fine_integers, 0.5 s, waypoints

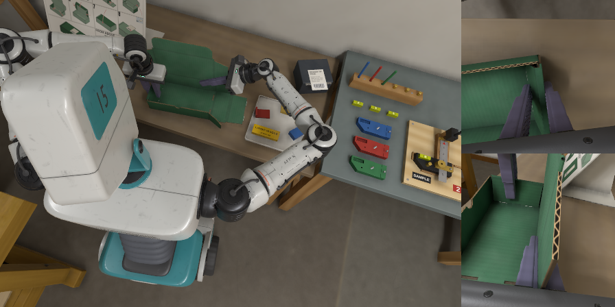R 520 -74 51, 3 86 -50, 100 -3 0, 3. L 448 101 37, 9 3 -100, 2 100 3, 21. Base. Camera -96 -227 929, 37 1 -93, 15 -99 5
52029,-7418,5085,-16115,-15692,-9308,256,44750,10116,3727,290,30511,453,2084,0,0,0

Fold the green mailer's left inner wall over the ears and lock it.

51997,-7646,4244,-16054,-15635,-9232,0,44764,10494,3942,300,30553,645,822,-3,1,-2
